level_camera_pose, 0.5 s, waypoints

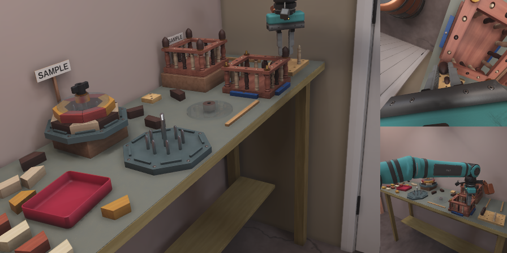R 276 354 1328, 0 100 0, -100 0 -2, 22. Camera 1324, -4 41 91, 100 9 0
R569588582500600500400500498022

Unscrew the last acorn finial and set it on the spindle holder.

R569589582500600500468500405000
